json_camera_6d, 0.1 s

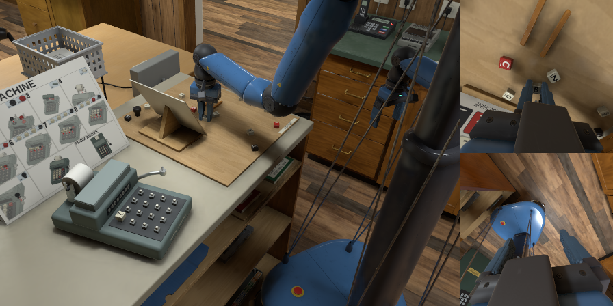R 532 -115 1398, -2 79 62, 88 -27 38, 94. L -83 -126 1407, -3 79 62, 96 19 -20, 18. Base. Camera 1636, 3 -79 -62
{"right": {"position": [0.532, -0.115, 1.398], "rotation": [-0.466, -0.556, 0.689, 0.885, -0.272, 0.379], "gripper": 0.094}, "left": {"position": [-0.083, -0.126, 1.407], "rotation": [0.270, -0.588, 0.763, 0.963, 0.188, -0.196], "gripper": 0.018}, "base": [0.000, 0.000, 0.000]}

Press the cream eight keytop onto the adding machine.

{"right": {"position": [0.532, -0.115, 1.398], "rotation": [-0.466, -0.556, 0.689, 0.885, -0.272, 0.379], "gripper": 0.094}, "left": {"position": [-0.083, -0.134, 1.400], "rotation": [0.270, -0.588, 0.763, 0.963, 0.188, -0.195], "gripper": 0.000}, "base": [0.000, 0.000, 0.000]}
